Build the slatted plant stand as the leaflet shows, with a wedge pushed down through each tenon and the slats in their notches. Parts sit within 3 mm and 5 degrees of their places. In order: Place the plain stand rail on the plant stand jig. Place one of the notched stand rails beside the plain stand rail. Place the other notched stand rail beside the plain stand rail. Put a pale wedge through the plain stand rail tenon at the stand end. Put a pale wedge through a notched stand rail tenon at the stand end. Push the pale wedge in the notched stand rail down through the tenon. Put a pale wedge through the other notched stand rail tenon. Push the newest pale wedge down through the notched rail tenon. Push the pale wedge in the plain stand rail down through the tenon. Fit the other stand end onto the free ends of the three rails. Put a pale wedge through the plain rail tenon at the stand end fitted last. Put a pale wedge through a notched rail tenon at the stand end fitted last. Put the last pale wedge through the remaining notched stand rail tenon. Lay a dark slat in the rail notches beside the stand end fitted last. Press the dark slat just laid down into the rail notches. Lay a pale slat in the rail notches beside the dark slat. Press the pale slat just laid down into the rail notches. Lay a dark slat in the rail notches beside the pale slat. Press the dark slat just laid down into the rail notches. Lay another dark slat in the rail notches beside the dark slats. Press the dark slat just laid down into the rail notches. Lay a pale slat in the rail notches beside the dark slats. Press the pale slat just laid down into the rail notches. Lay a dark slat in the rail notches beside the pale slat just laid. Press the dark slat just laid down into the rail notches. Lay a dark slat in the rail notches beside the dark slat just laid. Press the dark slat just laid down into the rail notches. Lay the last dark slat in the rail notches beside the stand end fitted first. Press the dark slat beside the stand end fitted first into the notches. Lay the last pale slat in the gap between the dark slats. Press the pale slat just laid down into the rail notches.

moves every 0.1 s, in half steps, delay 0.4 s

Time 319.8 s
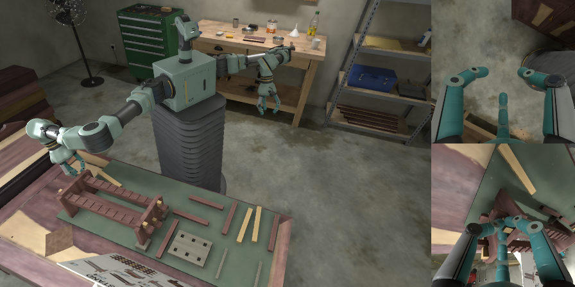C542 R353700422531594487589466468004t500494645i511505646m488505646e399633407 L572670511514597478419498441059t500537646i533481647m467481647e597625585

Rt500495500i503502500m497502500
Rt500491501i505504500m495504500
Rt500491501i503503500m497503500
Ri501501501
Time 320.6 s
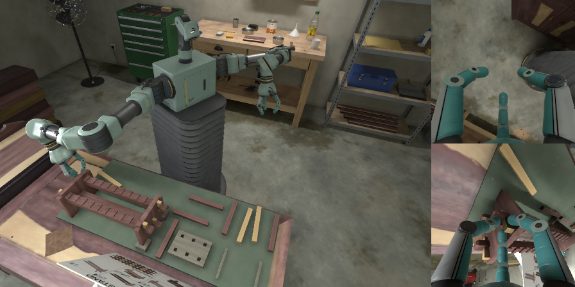C542 R352700422531594487589466468021t500483646i517509646m483508646e398633408 L572670511514597478419498441059t500537646i533481647m467481647e597625585

Rm499504501
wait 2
R499480503
R499458503m499504501
R497432503500506500500
R495418504503516501500t500495500i504502500m495505500
R495424504507534501500t500489500i509505500m491505500
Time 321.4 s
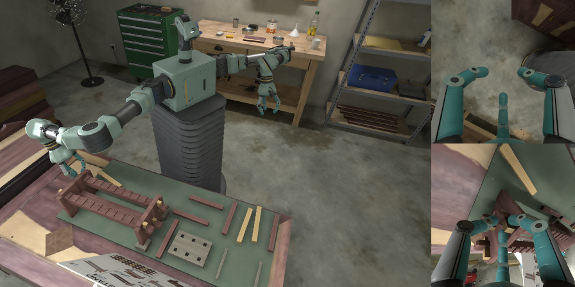C542 R352700422531594487588466468022t500481646i516509647m482510646e398633408 L571670511514597478419498441059t500537646i533481647m467481647e597625585

R496440502512554503500m493502499
R498460501515576504500m496500500
R501474497520594507500m499499500
R503480497522604506500i501501500m500499500
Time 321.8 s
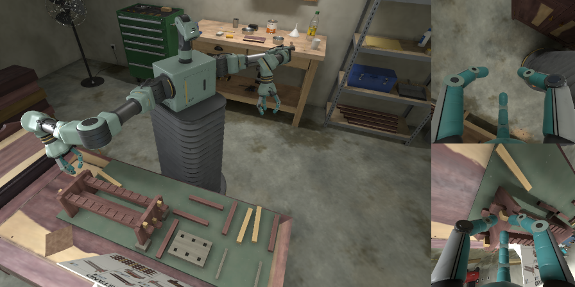C542 R351688422530594486586467461033t500476647i520511646m478515647e399626408 L572670511514597478419498441059t500537646i533481647m467481647e597625585

R502482495523608508500
R500482496523610508500
R500482496525612507500
R500484496525610507500
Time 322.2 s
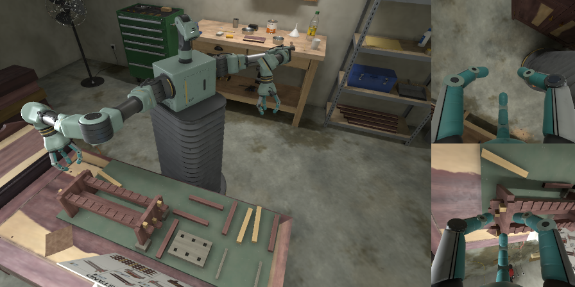C542 R351683421519597484558476423043t500471647i525514647m474515647e404622407 L572670511514597478419498441059t500537646i533481647m467481647e597625585

R502486495522606506500
R501492493514594507500e544506492
R500500489504580509500e543506493
R500510489492558512500e536512493
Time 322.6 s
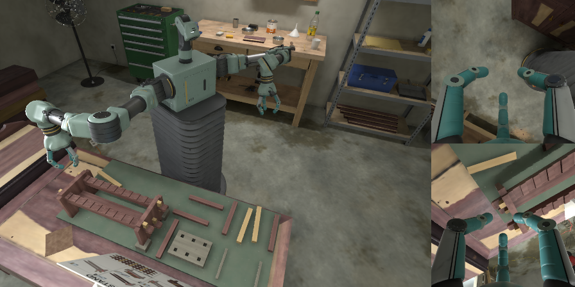C542 R351681420507599490501489401043t500471647i525515647m474515647e412619405 L572670511514597478419498441059t500537646i533481647m467481647e597625585

R499516487482536514500
R501518491481518512500
R499514494483506512500
R501508497490502507500
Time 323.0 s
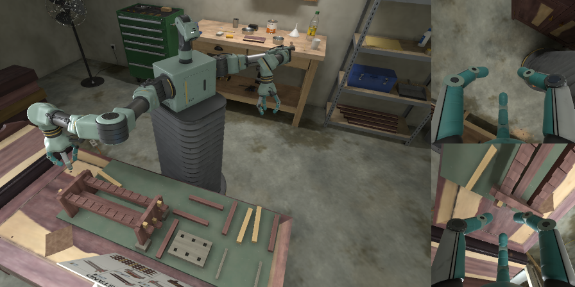C542 R351681419498600493454493411043t500471647i525515647m474515647e419620404 L572670511514597478419498441059t500537646i533481647m467481647e597625585

hold
hold
hold
B501501501
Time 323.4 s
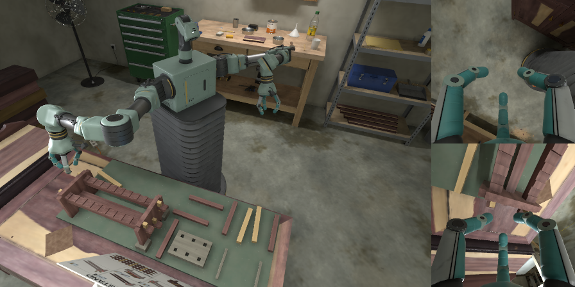C542 R350684417490598484448481416043t500471647i525515647m474515647e422621404 L572670511514597478419498441059t500537646i533481647m467481647e597625585

B504506506
B512517516
R503494503 B520530528
B527542538
B532550545
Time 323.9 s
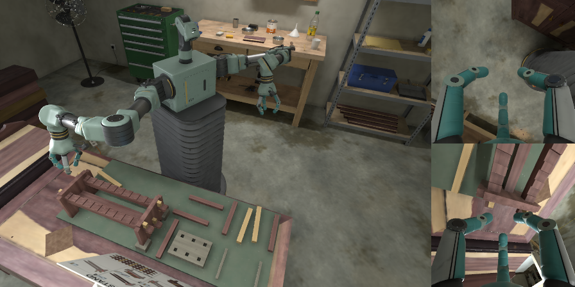C542 R351684416490598484448481416043t500471647i525515647m474515647e423621403 L572670512514597478420498441059t500537646i533481647m467481647e597625586

B535554548
B535554549
B532550545
B527542539
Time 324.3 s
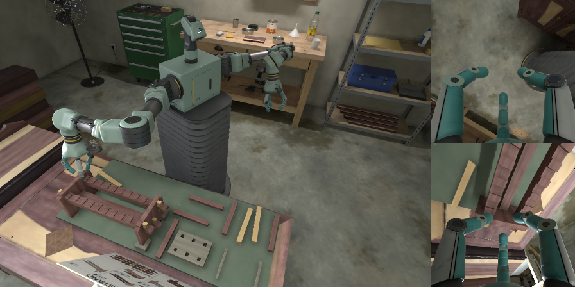C542 R375684411491598483455481413043t500471647i525515647m474515647e454621404 L588670523516597480425499434059t500537646i533481647m467481647e609626603

B520532529
B512519518
hold
hold
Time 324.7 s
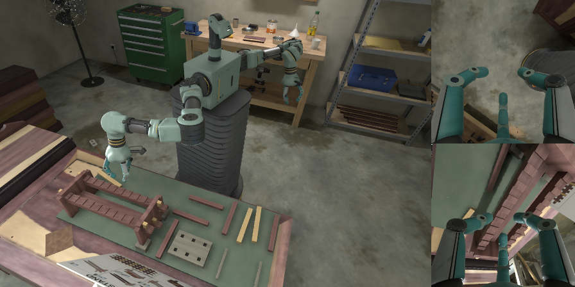C542 R418683407493598482467481408043t500471647i525515647m474515647e493621409 L614671546518597481434498425059t500537646i533481647m467481647e624625625

hold
hold
hold
hold
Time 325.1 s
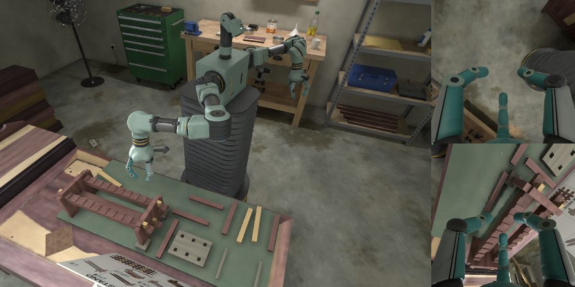C542 R431683407494598481471480406043t500471647i525515647m474515647e502621411 L621670555519597482437498422059t500537646i533481647m467481647e626625631

hold
hold
hold
hold
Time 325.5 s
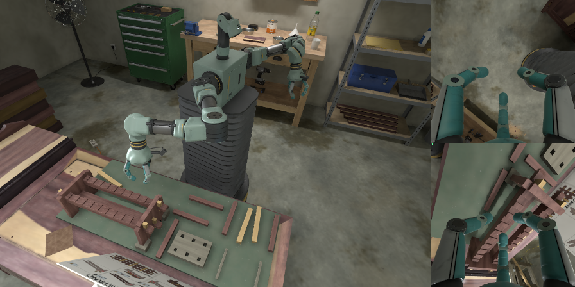C542 R430684406494598482471481406043t500471647i525515647m474515647e503621412 L620670554519597482437498422059t500537646i533481647m467481647e626625631

hold
hold
R499484503
R499476503
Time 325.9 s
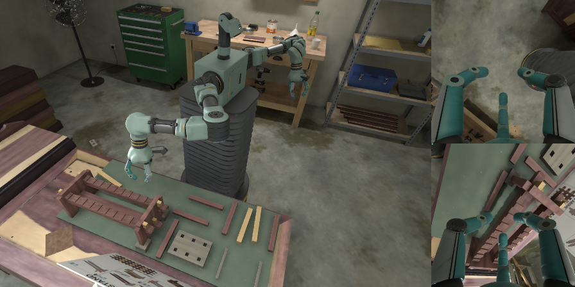C542 R430684406494598482471481406043t500471647i525515647m474515647e503621412 L620670554519597482437498422059t500537646i533481647m467481647e626625631

R500486504
R503516507
R503560512
R504594514
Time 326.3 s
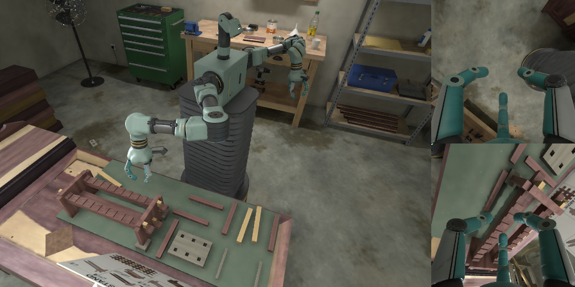C542 R430683406494598482471481406043t500471647i525515647m474515647e502620412 L621670554519597482437498422059t500537646i533481647m467481647e626625631

R504610514
R504608514
R503586512
R501566508
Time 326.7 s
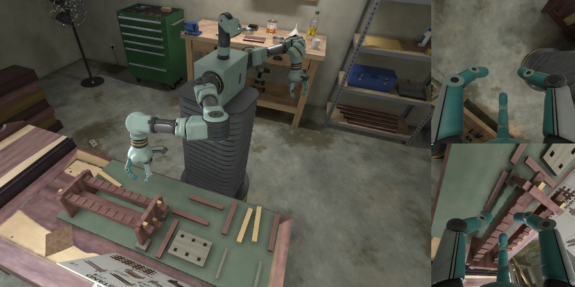C542 R431687407494598482471481406043t500471647i525515647m474515647e503624411 L620670554519597482437498422059t500537646i533481647m467481647e626625631

R498558501
R498564496
R497568493
R496566491
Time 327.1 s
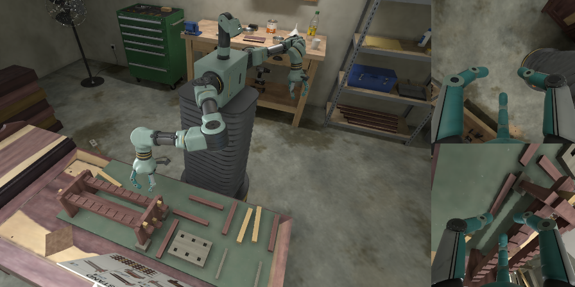C542 R431704409494598482471481406043t500471647i525515647m474515647e502632410 L620670554519597482437498422059t500537646i533481647m467481647e626625631

R496554491
R498538494
R497520499
hold
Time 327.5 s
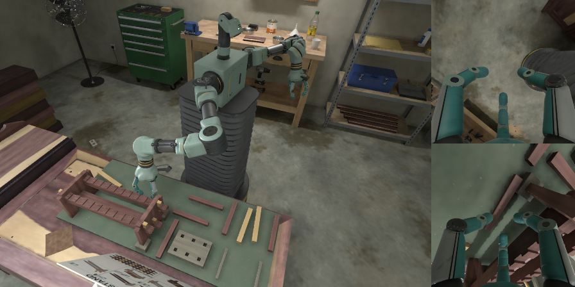C542 R431715408494598482471481406043t500471647i525515647m474515647e500638410 L620670554519597482437498422059t500537646i533481647m467481647e626625631

R499500503
hold
hold
R499512498
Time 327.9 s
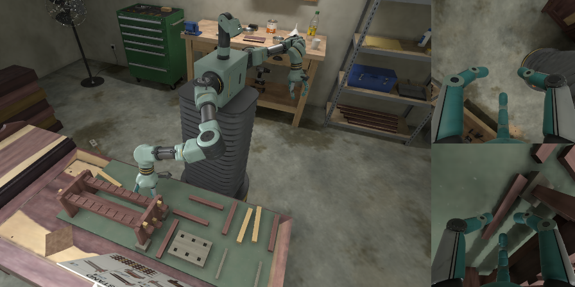C542 R431722407494598482471481406043t500471647i525515647m474515647e499641410 L620670554519597482437498422059t500537646i533481647m467481647e626625631

R498524496
R496536495
R497536497
R498532501
R501524502
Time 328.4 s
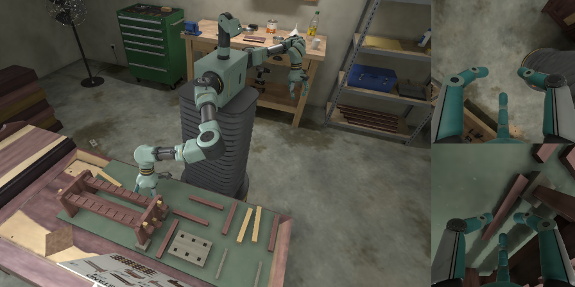C542 R431723406494598482471481406043t500471647i525515647m474515647e499642410 L620670554519597482437498422059t500537646i533481647m467481647e626625631

R501512502
hold
hold
Rt500503501i496498500m504498500
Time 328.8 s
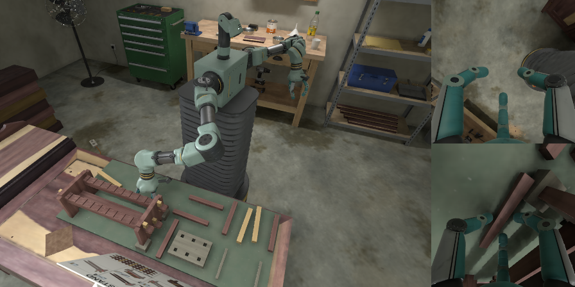C542 R431729406494598482471481406043t500471647i525515647m474515647e498645410 L620670554519597482437498422059t500537646i533481647m467481647e626625631

Rt500511501i490494500m511494500
Rt500511500i490494500
Rt500502499i498498499m503498499
Rt500503498i495497497m504496497
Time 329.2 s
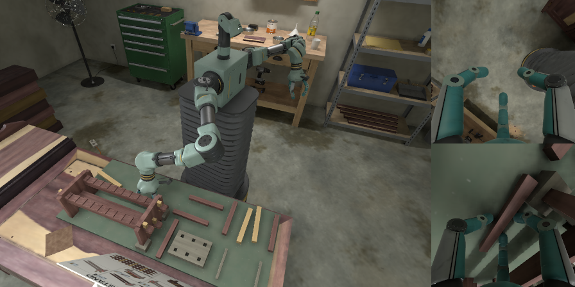C542 R431730406494598482471481406042t500472646i525515647m474515647e498645410 L621670554519597482437498422059t500537646i533481647m467481647e626625631

Rt500507496i491494494m508494494
Rt500509496i490493495m510493495
Rt500510496i492493496m509494496
Rt500510496i496494498m505494498
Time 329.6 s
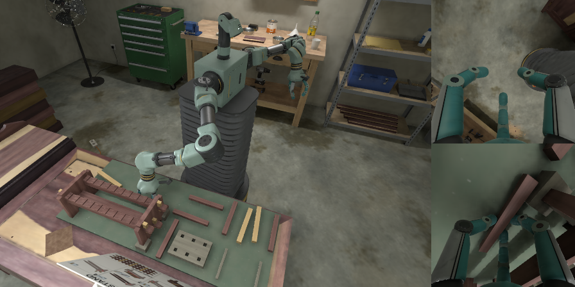C542 R431730406494598482471481406027t500478647i518512647m482512647e498645410 L621670554519597482437498422059t500537646i533481647m467481647e626625631

Rm501494499
Ri499494498
hold
Rm500493498
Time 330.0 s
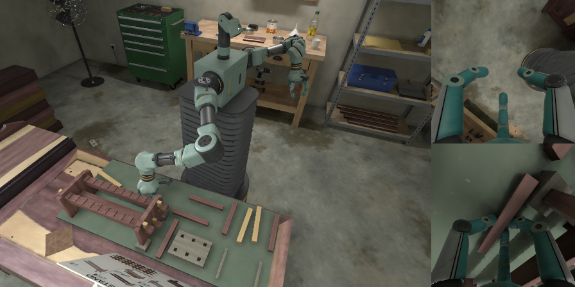C542 R431730406494598482471481406017t500478646i510509643m490510643e498645410 L620670554519597482437498422059t500537646i533481647m467481647e626625631

Ri500493499m499493499
hold
R500488504i497495498m503495498
R501470506
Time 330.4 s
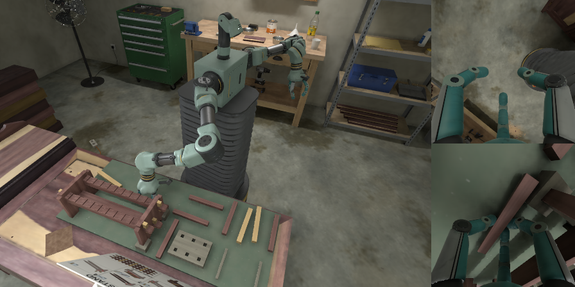C542 R431730406494598482471481406017t500478646i510509643m490509643e498645410 L620670554519597482437498422059t500537646i533481647m467481647e626625631

R501438513
R504402520
R504374524500502500500
R501356528500506500500e528434503
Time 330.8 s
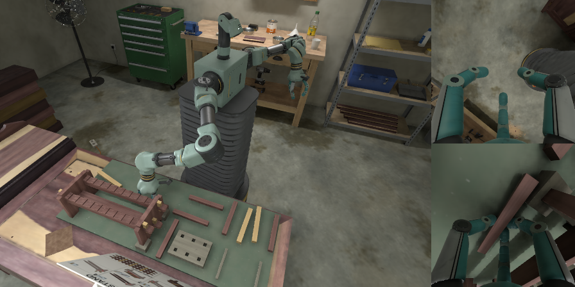C542 R431730406494598482471481406017t500478646i510509643m490509643e498645410 L620670554519597482437498422059t500537646i533481647m467481647e626625631

R489360524498514501500e517434504
R472374521499524503500
R449398513498536505500
R428422505496550506500
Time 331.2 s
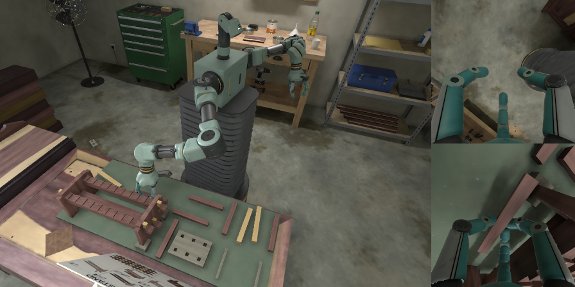C542 R431714409494598482471481406017t500478646i510509643m490509643e501635410 L620670554519597482437498422059t500537646i533481647m467481647e626625631

R412448499497560508500
R401468493495566509500
R395484489496570511500
R392492486494572511500
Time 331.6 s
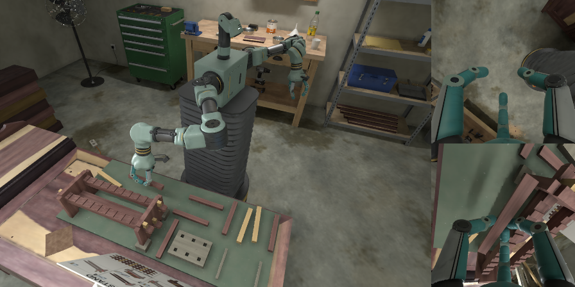C542 R426694411489598482458479412017t500478646i510509643m490509643e499627410 L621670554519597482437498422059t500537646i533481647m467481647e626625631

R391496484494572511500
R391496484494572511500
R392498486494572511500
R392498488494572511500
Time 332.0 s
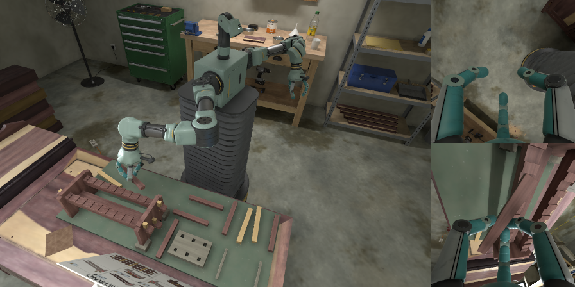C542 R410689410479597486430475434017t500478646i510509643m490509643e490626410 L620670554519597482437498422059t500537646i533481647m467481647e626625631

R392498492494574511500
R393500494494574511500
R394500498494572511500
R397502499494570511500
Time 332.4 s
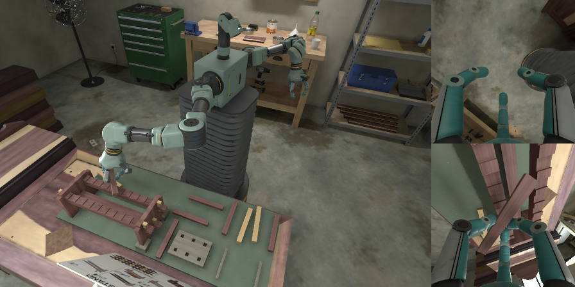C542 R392689407469595495411469468017t500478646i510509643m490509643e478629410 L620670554519597482437498422059t500537646i533481647m467481647e626625631

R411508501496562511500
R434522502495548509500
R460530502496530506500
R479532502
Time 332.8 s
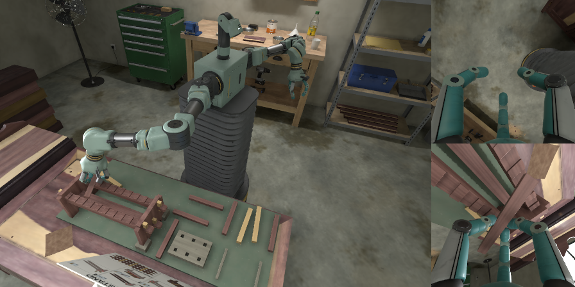C542 R374690406463593507407463507017t500478646i510509643m490509643e462632413 L620670554519597482437498422059t500537646i533481647m467481647e626625631

R492522501
R499512503
hold
hold
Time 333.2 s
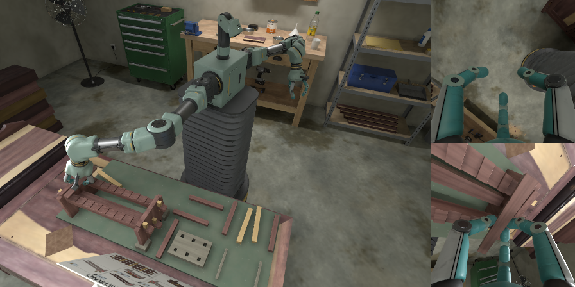C542 R363694406462591515414459532017t500478646i510509643m490509643e452635416 L620670554519597482437498422059t500537646i533481647m467481647e626625631

hold
hold
hold
hold
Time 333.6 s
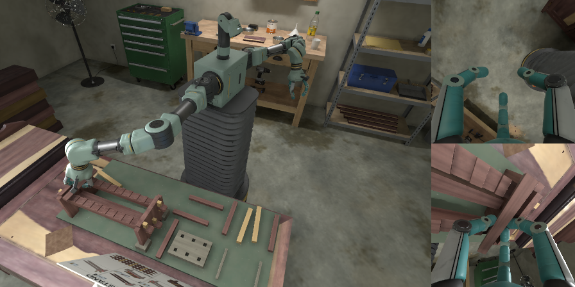C542 R363696406462591515415459533017t500478646i510509643m490509643e452635416 L620670554519597482437498422059t500537646i533481647m467481647e626625631

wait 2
R499504503
R500510500501500497500
R500514500
R500512500
R503508501
R503504501
Rt500506497i501497499m499497499
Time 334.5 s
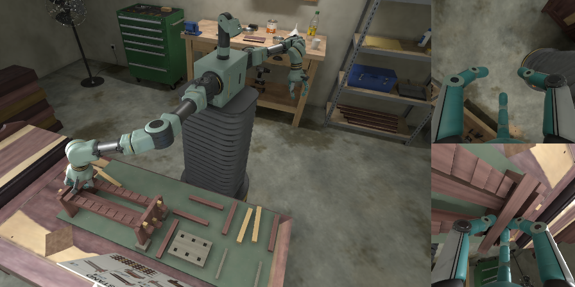C542 R363698406463591515414460532017t500478646i510509643m490509643e451636417 L620670554519597482437498422059t500537646i533481647m467481647e626625631

Rt500500499i508501502m492501502
R501498502t500496500i512503503m488503503
Rt500496500i512503503m487503503
Rt500496501i510503502m490503502
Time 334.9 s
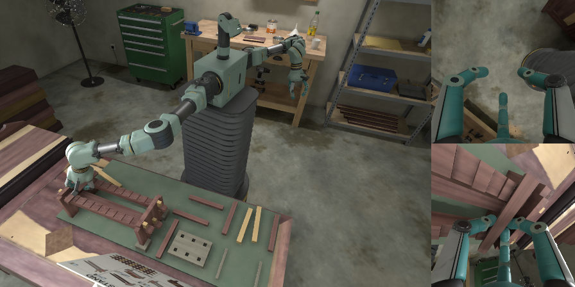C542 R363699406463591515414460532017t500478646i510510643m490510643e451636417 L620670554519597482437498422059t500537646i533481647m467481647e626625631

Rt500498501i504501501m496501501
Ri501500500m499500500
R502494504i499500500m501500500
R507480501498500501500t500501500
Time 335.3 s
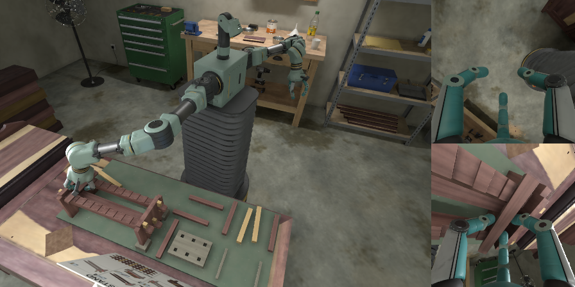C542 R363699406463592515414460532036t500474646i523513646m477513646e451636417 L620670554519597482437498422059t500537646i533481647m467481647e626625631

R514466503495500498500t500498500i501501500m499501500
R521462517483496492500
R522470536469494483500
R525478559454492474500
